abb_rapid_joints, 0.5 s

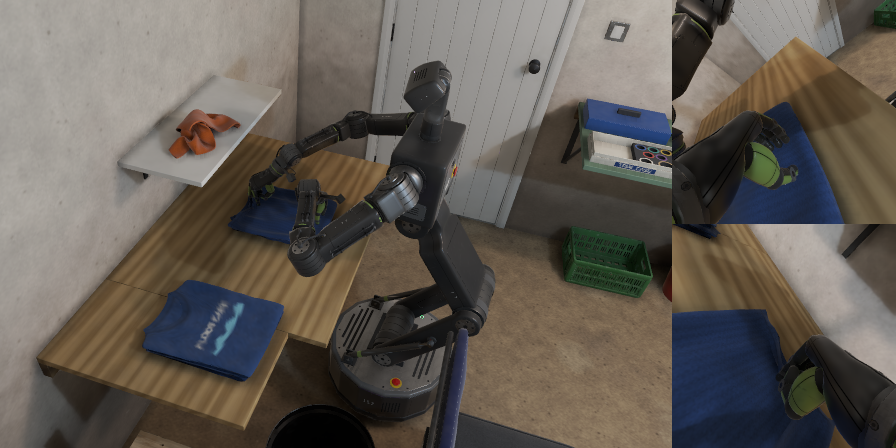R joints 70 10 -87 71 51 -46 32, 578 80 38, 6 5 -100, 77 63 8, 0, tips 21 44 80, 17 48 124, 6 44 75, -10 40 66, -22 39 60. L joints 52 51 -70 126 74 -58 -14, 336 78 64, 0 -1 -100, -15 99 -1, 36, tips 15 -22 124, 21 -73 125, 4 -73 125, -13 -74 122, -28 -74 109. Torso joints 413. Base. Camera -222 1484 1327, 25 -72 -65, -92 -39 7
T_ROB_R: MoveAbsJ [70.5,9.9,-87.2,70.9,51.1,-45.8,31.8], vmax, fine, tool0;
T_ROB_R: g_MoveTo 0.0;
T_ROB_R: Set_thumb [21.1,43.9,80.4];
T_ROB_R: Set_index [17.2,47.6,124.5];
T_ROB_R: Set_middle [6.0,43.5,74.5];
T_ROB_R: Set_ring [-10.2,40.1,66.2];
T_ROB_R: Set_little [-22.3,38.6,59.7];
T_ROB_L: MoveAbsJ [52.2,50.9,-70.3,125.6,73.5,-57.5,-14.0], vmax, fine, tool0;
T_ROB_L: g_MoveTo 36.1;
T_ROB_L: Set_thumb [15.0,-21.6,124.4];
T_ROB_L: Set_index [20.8,-72.6,125.2];
T_ROB_L: Set_middle [4.4,-72.9,125.4];
T_ROB_L: Set_ring [-12.6,-73.9,121.9];
T_ROB_L: Set_little [-27.8,-74.0,109.2];
Set_torso [412.6];
Set_base [0.0,0.0,0.0];

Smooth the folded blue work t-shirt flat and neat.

T_ROB_R: MoveAbsJ [69.7,7.5,-87.0,64.2,53.6,-43.0,27.1], vmax, fine, tool0;
T_ROB_R: Set_thumb [21.8,43.9,80.2];
T_ROB_R: Set_index [17.3,47.3,124.7];
T_ROB_R: Set_middle [6.0,43.4,74.4];
T_ROB_R: Set_ring [-10.2,40.2,65.7];
T_ROB_R: Set_little [-22.3,38.6,59.6];
T_ROB_L: MoveAbsJ [52.1,54.5,-69.1,124.4,78.3,-56.5,-19.7], vmax, fine, tool0;
T_ROB_L: g_MoveTo 23.6;
T_ROB_L: Set_thumb [15.1,-27.6,123.3];
T_ROB_L: Set_index [20.8,-67.8,124.9];
T_ROB_L: Set_middle [4.4,-70.3,124.8];
T_ROB_L: Set_ring [-12.6,-70.5,121.9];
T_ROB_L: Set_little [-27.8,-72.5,109.3];
Set_base [-0.1,0.0,0.0];
